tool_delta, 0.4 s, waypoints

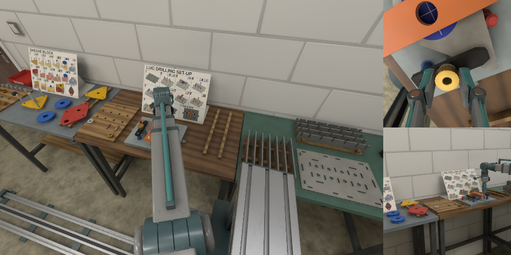R -130 691 650, 0 100 0, 64 0 77, 31. Base. Camera 786, 0 72 70, 100 0 0

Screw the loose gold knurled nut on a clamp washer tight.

R500500500500499618490
